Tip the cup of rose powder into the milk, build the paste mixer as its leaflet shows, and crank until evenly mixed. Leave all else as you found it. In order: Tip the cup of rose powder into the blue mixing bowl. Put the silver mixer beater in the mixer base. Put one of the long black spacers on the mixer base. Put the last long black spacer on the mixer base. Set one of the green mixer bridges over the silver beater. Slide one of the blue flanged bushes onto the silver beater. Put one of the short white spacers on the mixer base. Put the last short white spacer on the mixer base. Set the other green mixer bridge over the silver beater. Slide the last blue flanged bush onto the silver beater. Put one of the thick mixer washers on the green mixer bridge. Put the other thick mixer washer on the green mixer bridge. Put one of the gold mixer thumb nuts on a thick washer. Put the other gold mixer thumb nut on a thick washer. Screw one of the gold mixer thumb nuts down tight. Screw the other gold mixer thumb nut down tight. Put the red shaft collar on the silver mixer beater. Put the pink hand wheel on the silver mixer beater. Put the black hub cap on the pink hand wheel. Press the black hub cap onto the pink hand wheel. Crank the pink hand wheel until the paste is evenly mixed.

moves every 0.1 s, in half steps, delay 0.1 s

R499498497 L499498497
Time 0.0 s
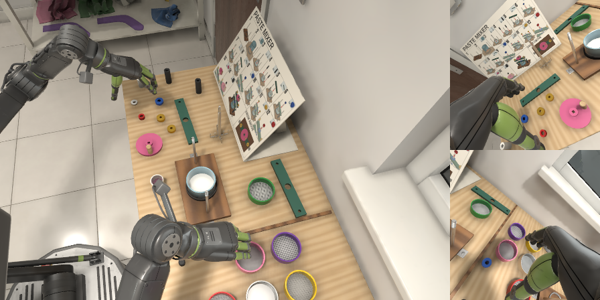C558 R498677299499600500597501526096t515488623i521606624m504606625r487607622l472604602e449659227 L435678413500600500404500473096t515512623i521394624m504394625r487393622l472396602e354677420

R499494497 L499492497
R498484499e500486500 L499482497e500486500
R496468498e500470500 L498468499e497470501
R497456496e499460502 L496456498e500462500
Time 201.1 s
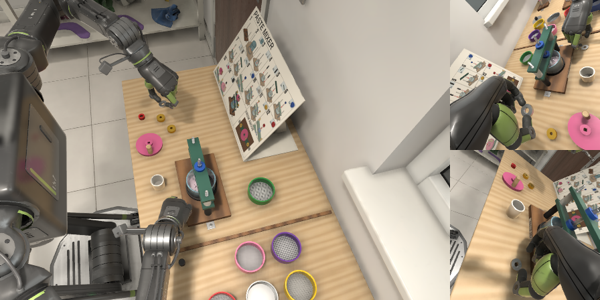C558 R467718328500600502510498599019t517523606i517570607m506544574r490540566l479538559e462656229 L462681401503600500416503554009t517471607i518438608m506455564r490458557l478459552e385638466

L566500416500512500500
L567498419500512500500
L560500429499512498500
L548504443499510498500
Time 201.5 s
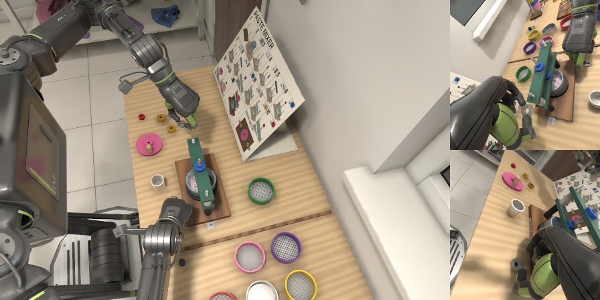C558 R467719328500600502510498599020t517523606i517571608m506544574r490540566l478539560e462656229 L475681385503600499420503560009t517471607i518438608m506455564r490458557l478459552e406641461

L531508463
L513508483501502498500
L503506497
L498500499
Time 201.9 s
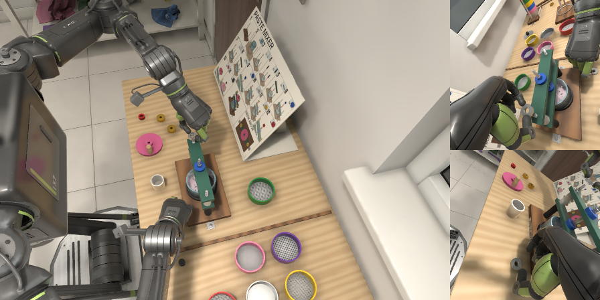C558 R467718328500600502510498599020t517523606i517571608m506544574r490540566l478539560e462656229 L482683378503600499422503563009t517471607i518438608m506455564r490458557l478459552e417643456

hold
hold
hold
hold
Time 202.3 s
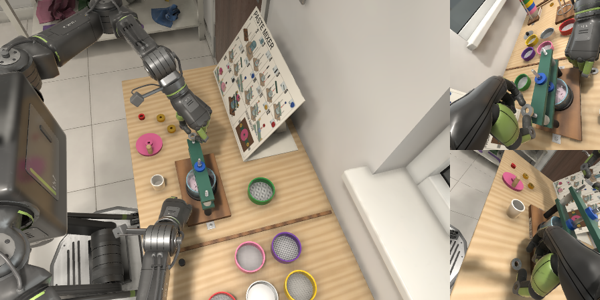C558 R467718328500600502510498599020t517523606i517571608m506544574r490540566l478539560e462656229 L482683378503600499422503563009t517471607i518438608m506455564r490458557l478459552e417643456

hold
R498498501 L496498501
hold
R498498501 L496498501
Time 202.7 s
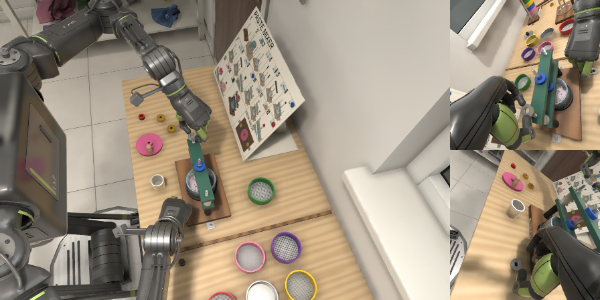C558 R467718328500600502510498599020t517523606i517571608m506544574r490540566l478539560e462656229 L481683378504600499422503563009t517471607i518438608m506455564r490458557l478459552e417643456

hold
hold
R498506499 L498498499501500502500
R498514499 L500498500501500504500
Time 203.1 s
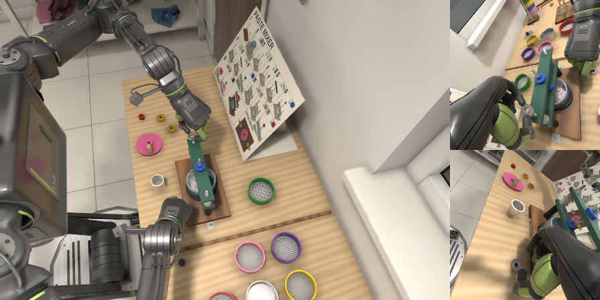C558 R467719328500600502510498599020t517523606i517571608m506544574r490540566l478539560e462657229 L481683378503600499422503563009t517471607i518438608m506455564r490458557l478459552e417643456

R500524500 L500500500503500505500
R500532500 L500500500506500508500
R498530499 L500500500506500510500e517484492
R496524499 L500500500506500510500
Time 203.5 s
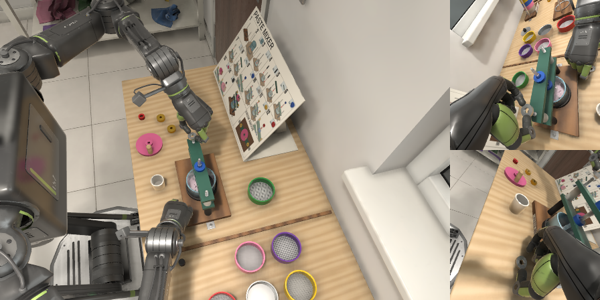C558 R467725328500600502510498599020t517523606i517571608m506544574r490540566l478539560e461659230 L481683378498600502422497563009t517471607i518438608m506455564r490458557l478459552e419643455

R498516499 L499502502506500508500
R500510500t501506500i501494500 L499504502504500507500
Rt500512500i501488500 L500508500
L500512500
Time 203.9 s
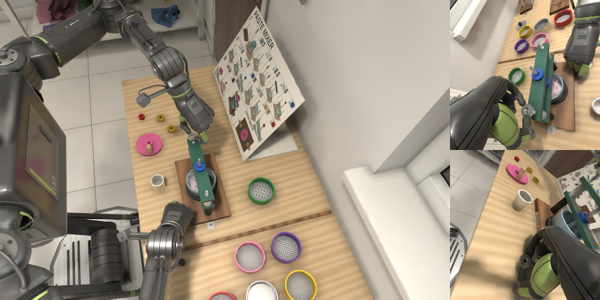C558 R467727328500600503510497599012t517527605i518565607m506544574r490540566l478539560e461661230 L481685379492600505423490563009t517471607i518438608m506455564r490458557l478459552e422641453

Ri500496501 L500516500
Rt500497500i500499499m500500499 L498516501
Rt500498499i500497498m500500497r500500497l501500498 L498516501
L498516499
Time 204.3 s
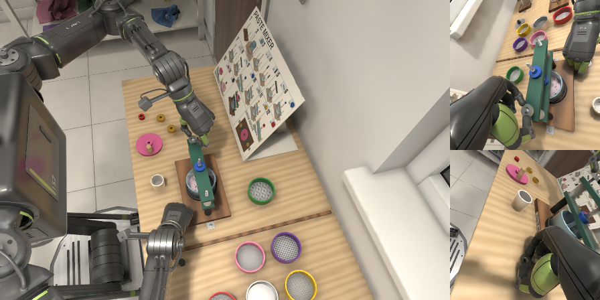C558 R467727328500600503510497599010t517529605i518563607m506544574r490540566l478539559e461661230 L481688379492600505423490563009t517471607i518438608m506455564r490458557l478459552e422642453

Rt500501501i500496500m500500497r500500497l501501497 L498512499
Rm500500497r500500497 L498506499
Rm500500497l500500498
R497506497t500501500m500500497r500500497l500500498
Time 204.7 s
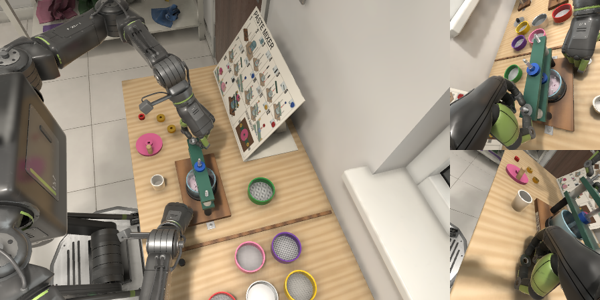C558 R467727328500600503510497600010t517529605i518563607m506544569r490540562l479540556e461661230 L481691379492600505423490563009t517471607i518438608m506455564r490458557l478459552e422644453

R497500497
R497494497m500500497r500501497l500501498
R499486498
R498480499t500503499i501495498m500501498l500501498
